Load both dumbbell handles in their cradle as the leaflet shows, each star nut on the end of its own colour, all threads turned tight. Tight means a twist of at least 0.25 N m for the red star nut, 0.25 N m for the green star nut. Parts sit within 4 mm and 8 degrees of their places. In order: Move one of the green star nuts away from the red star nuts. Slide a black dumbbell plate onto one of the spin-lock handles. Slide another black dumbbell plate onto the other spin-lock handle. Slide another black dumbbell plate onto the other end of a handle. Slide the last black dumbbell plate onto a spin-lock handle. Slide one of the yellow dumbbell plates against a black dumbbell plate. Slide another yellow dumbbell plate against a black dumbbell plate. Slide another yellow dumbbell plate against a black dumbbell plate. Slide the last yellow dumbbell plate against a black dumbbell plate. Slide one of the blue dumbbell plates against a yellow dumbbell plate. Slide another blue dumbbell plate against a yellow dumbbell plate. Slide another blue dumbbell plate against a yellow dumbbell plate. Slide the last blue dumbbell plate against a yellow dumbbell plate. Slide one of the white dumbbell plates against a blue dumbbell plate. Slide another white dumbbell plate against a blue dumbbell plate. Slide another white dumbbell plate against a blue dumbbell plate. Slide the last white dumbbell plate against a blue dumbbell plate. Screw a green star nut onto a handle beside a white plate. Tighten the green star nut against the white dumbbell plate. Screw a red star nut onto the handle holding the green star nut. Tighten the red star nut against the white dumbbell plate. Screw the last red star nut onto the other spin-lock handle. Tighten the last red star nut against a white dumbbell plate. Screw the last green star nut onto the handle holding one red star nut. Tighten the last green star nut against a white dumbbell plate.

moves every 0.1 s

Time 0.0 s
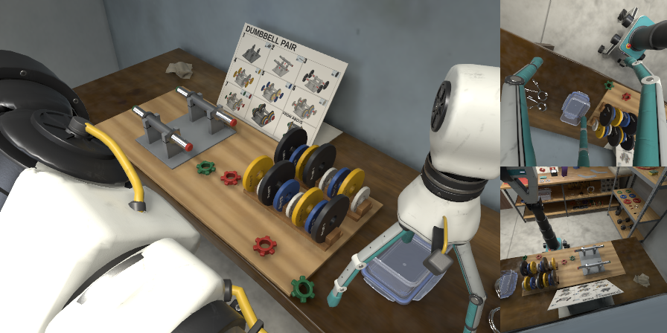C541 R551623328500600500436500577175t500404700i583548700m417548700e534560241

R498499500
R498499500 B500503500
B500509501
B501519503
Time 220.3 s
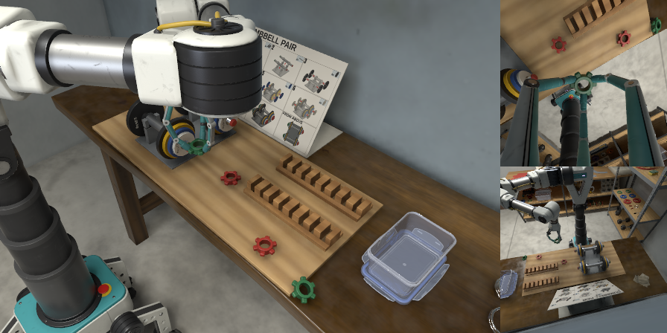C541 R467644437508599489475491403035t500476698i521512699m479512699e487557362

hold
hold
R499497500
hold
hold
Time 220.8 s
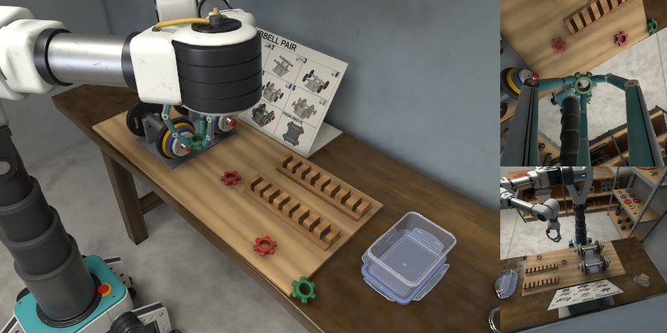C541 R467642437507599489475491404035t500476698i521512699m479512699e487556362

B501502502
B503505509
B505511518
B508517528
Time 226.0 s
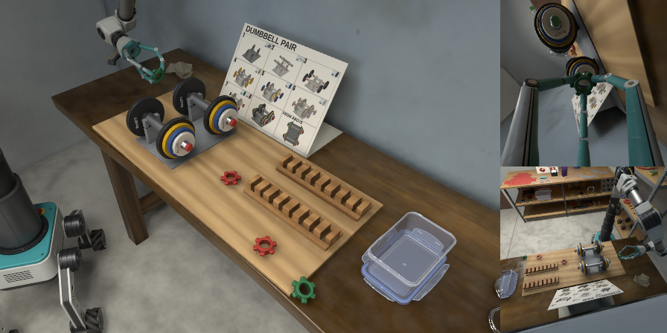C541 R417670562569523431549555568035t500476698i521512699m479512699e397579571

R538522479478496507500
R523513486
R512506491
Rt500511498i483489494
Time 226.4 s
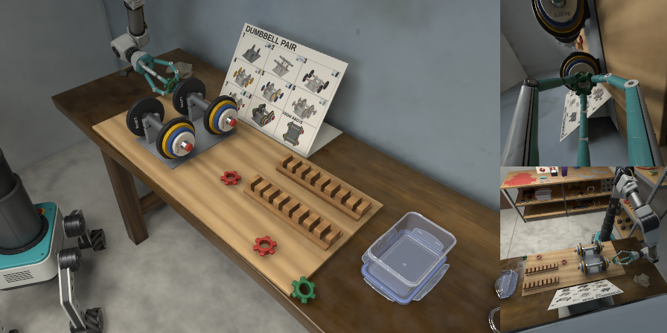C541 R427675557570514430543570557035t500476698i520513699m479512699e395585571

hold
hold
hold
R502498495499499500500
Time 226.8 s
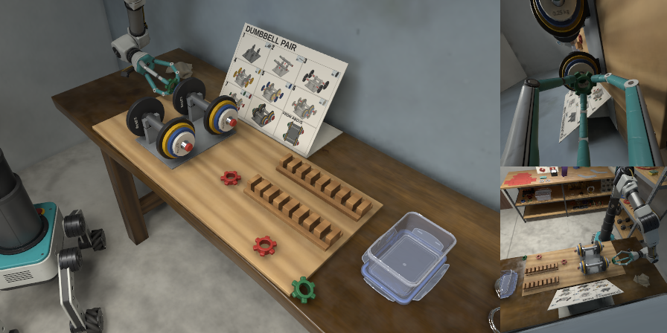C541 R427675557570514430543570557035t500476699i521512699m480512699e395585571

R506499492
R508499489
R509499489
R507499490
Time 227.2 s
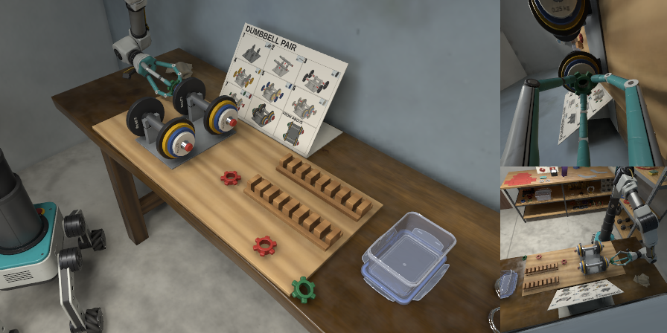C541 R430675554571513431543570557035t500476699i521512699m480512699e397585570

R506498492
R504498493
R503498495
hold
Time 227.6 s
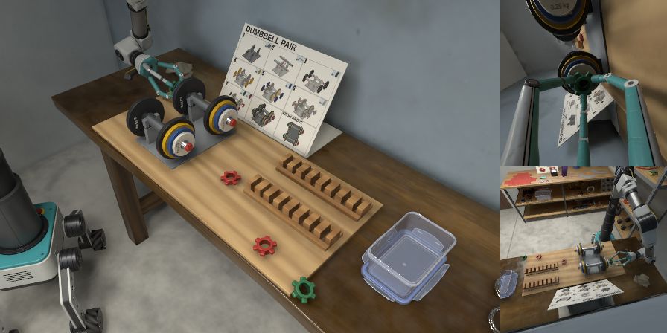C541 R431675553571513431543570557035t500476699i521512699m479512699e398584569

R501498497502501497500
R501498497516503483500e504507493
R501498497532506468500
R501498497545508455500
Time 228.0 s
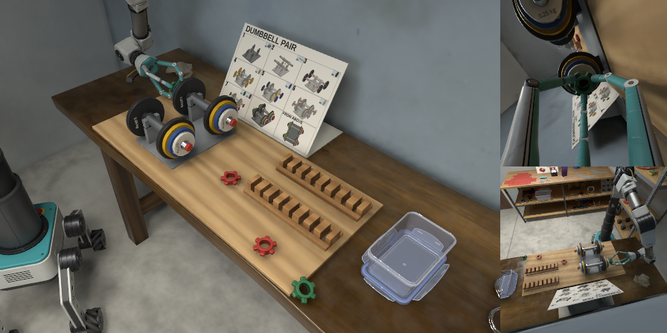C541 R431675553571513431556549567035t500476699i521511699m480512699e399585567

R501498497551510449500
R500498497553510446500i482492494
R500498497554511446500
R500498497555510446500
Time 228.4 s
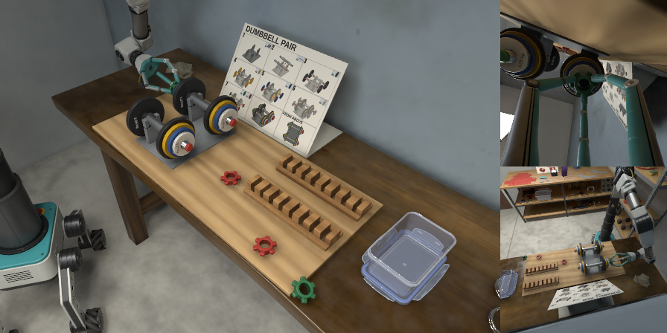C541 R432675553571513431570472566035t500476699i522511699m481512698e400586566

R500498497555511446500i481492494m514489496
R501499496555511446500
R501499496555511445500
R501499496554511445500e500502499
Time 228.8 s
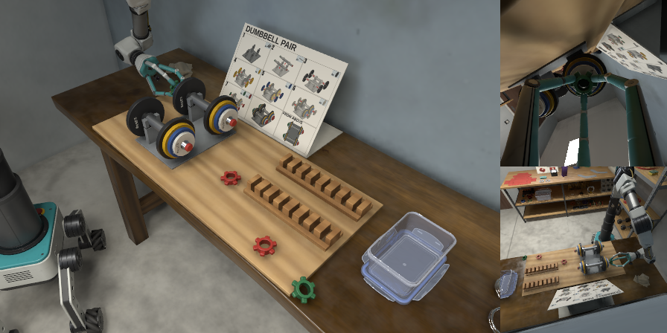C541 R432675553571513431539411523034t500475700i521511698m481512698e401587564

R501499497554511445500t500513496i482494495m513489496
R501499497554511446500
R501499497555511446500
R500498497555511446500e501500499
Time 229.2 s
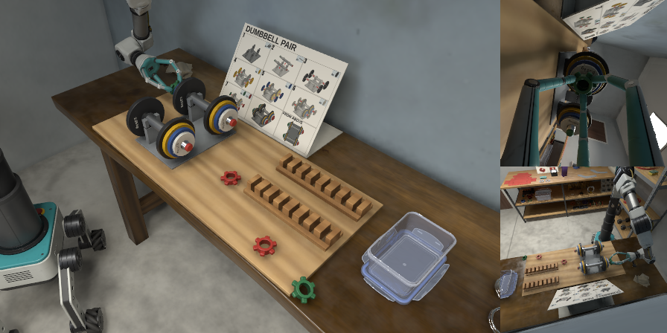C541 R432675552571513430482408465034t500475699i519512698m479511699e402587564

R500498497555511446500
R500499497555511446500i485492495m516490495
R500499497555511445500
R500499497554511445500i486491496
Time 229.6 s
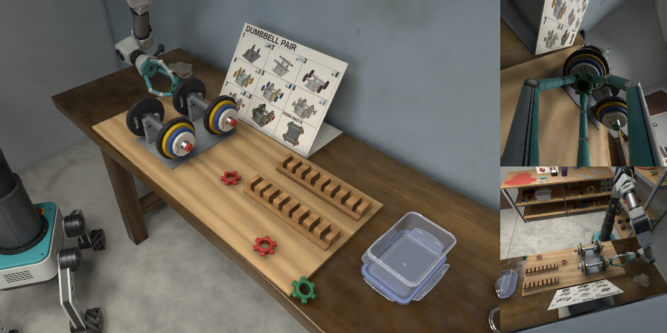C541 R432675552571514430437466430034t500476699i519512698m479511699e402587563

R500499497554511445500
R500499497554511446500
R500498497555511446500
R500498497555511446500
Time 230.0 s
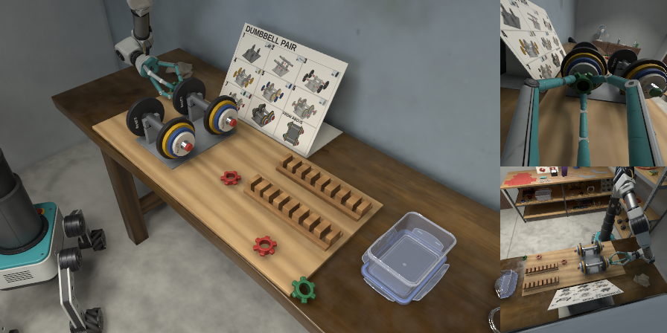C541 R432675552571514431433546441034t500476699i519512698m479512700e403588562

R500498498555511446500e502502497
R500499498554511446500i486490496m517488493
R500499498552511448500
R498499499538508462500
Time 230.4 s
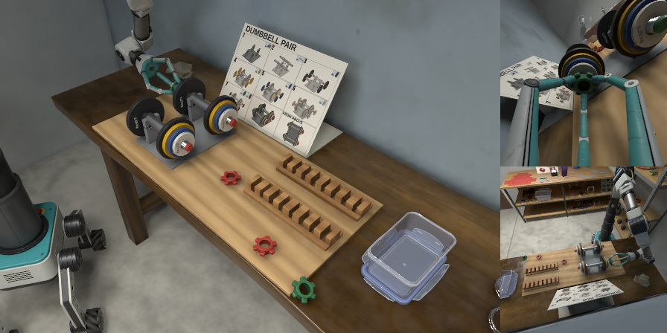C541 R432675552571514431472595490035t500477698i520512699m479513699e404588561

R497498501
R496498501510502491500
hold
hold
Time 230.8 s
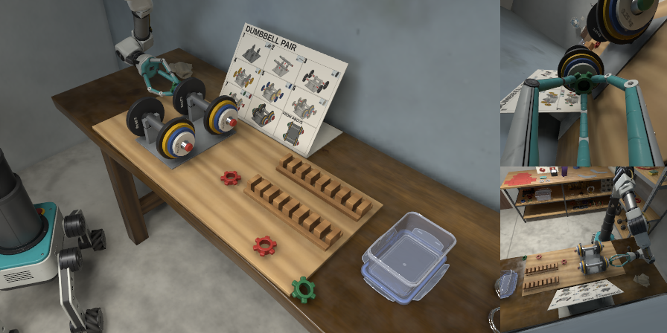C541 R432675552571513431484599503035t500477698i520512699m479513699e404589561

R497498501
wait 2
R492499506t500505499i492495497m508493497
R488499510498500504500t500499500i499500500m500499500
R487499511484497518500i501500500m499501500
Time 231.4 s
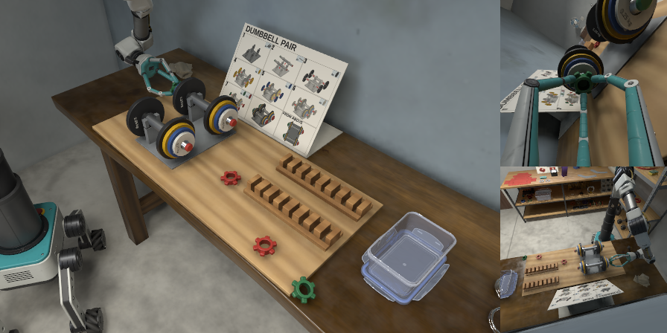C541 R431675553570514430484599503036t500475699i521513699m478512700e403589561

R490498508468494534500t500500499i501501500
R496499502455491546500i502501500m498502500e494499507
R499499499448489552500t500499501i502501500e494499507
R499499499446489554500t500499501m499500500
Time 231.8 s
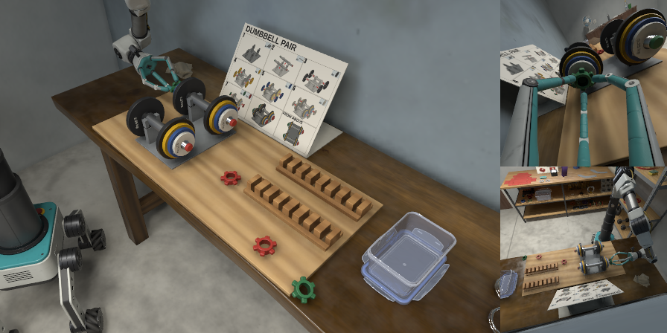C541 R429676555570514430448577464039t500475698i522513699m477514700e401589563

R499498500446489555500t500499501
R499498499446489555500i501500500
R500499498445489556500t500499500
R500499498445489556500t500499500
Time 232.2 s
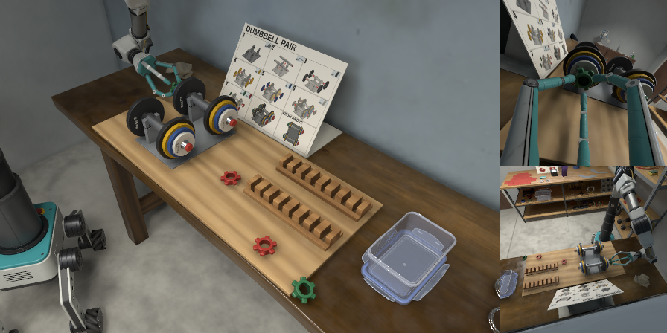C541 R429675555570514430429505430040t500474699i523514699m477514700e400588565

R499499499445489556500
R499498499446489555500
R499498499446489555500
R499499499446489555500e495498506
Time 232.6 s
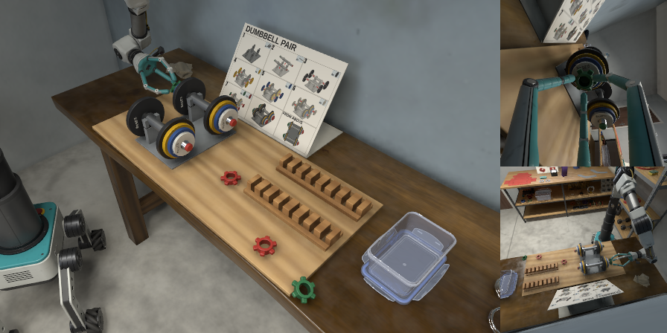C541 R429675555570514430458429444041t500473699i523514699m477514700e400588565

R499499499445489556500
R499499499445489556500
R499498499445489556500
R499498498445489556500
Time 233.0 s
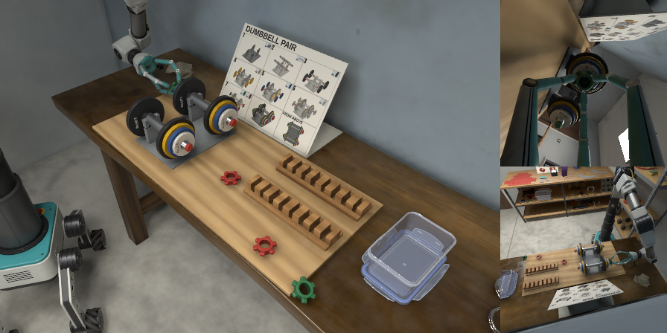C541 R429676555571514430516401497041t500473699i523514699m477514700e399587567

R500498498446489555500
R500498499446489555500
R499499499446489555500
R499499499445489555500
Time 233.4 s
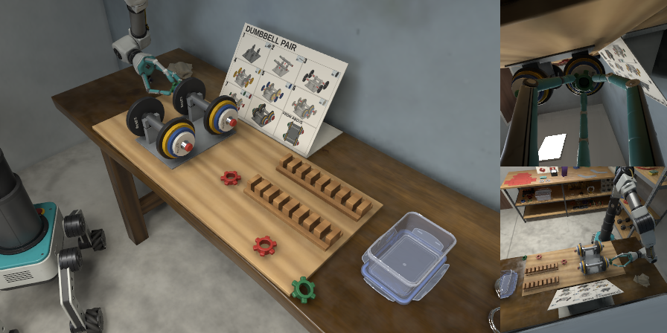C541 R429675555571514431562441552041t500473699i523514699m477514700e399586567

R499499499445489556500
R499498499445489555500
R499498499447490554500
R499498498456492544500e496499504
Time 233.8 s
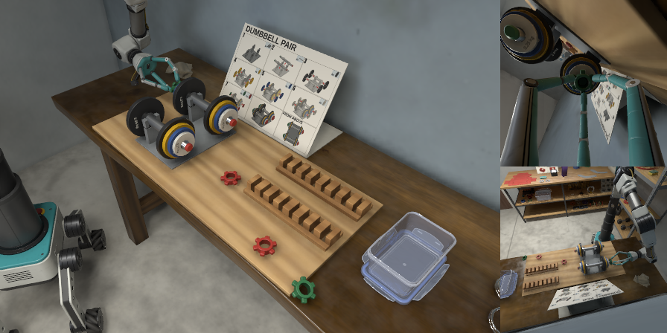C541 R429675555571514431566521572041t500473699i523514699m477514700e398586568

R501498497468494532500
R506499492481496519500
R511499487494499507500
R512499486513503487500
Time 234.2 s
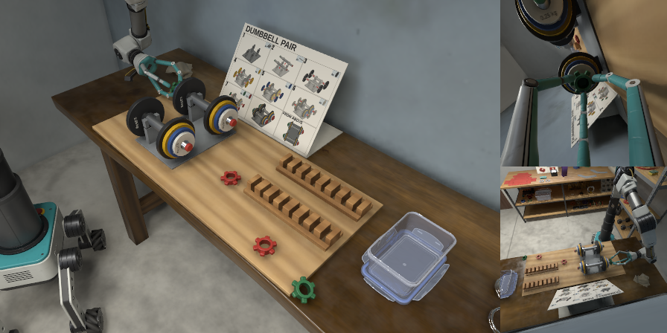C541 R430676554571514431551557564041t500473699i523514699m477514700e399585568

R508498490532507467500
R503498495546509453500
R500499497553510446500
R500499498555511444500m499499500
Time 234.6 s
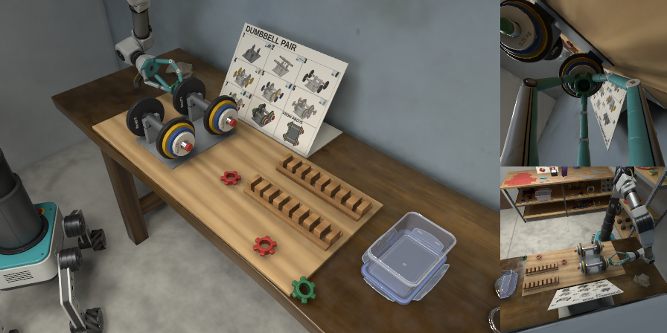C541 R432675552571514430570504572041t500473699i524513699m477514700e401585566

R500499498556511443500
R500498498557511443500m499498500
R500498498557511443500e500502500
R500498498557511443500t500501501
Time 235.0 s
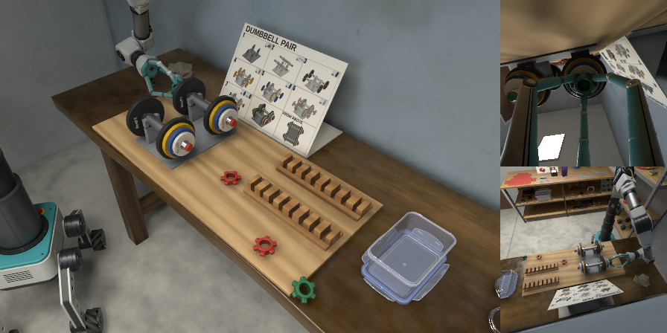C541 R433675551571514431555427541042t500473699i524513699m477514700e402586564

R500499499556511443500i499500500m499498500
R499499499556511443500t500501500
R499499498556511443500
R499498498557511443500
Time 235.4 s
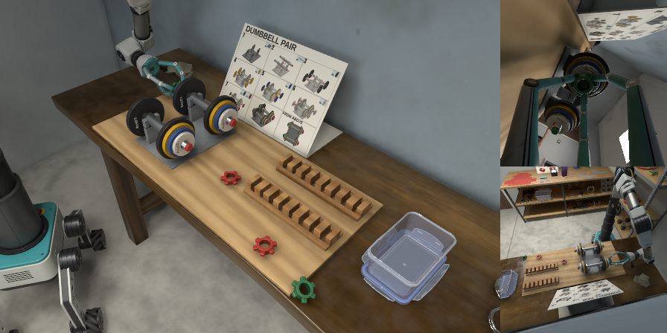C541 R433676551570514430501402481041t500473700i524513699m476514700e402586564

R500498498557511443500i499501500
R500498498557512443500m500498499
R500499498556512443500
R500499498556512443500m500498500
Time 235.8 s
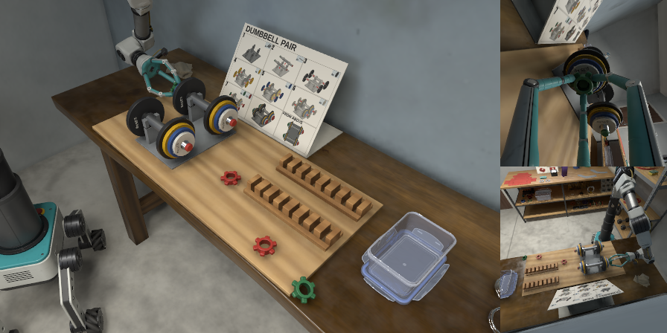C541 R433675551570514430446447435041t500473700i524513699m476513699e403587562

R500499498556512442500
R499498499557511442500i498501500e500502499
R499498498556511442500m501499500
R499498499556511443500
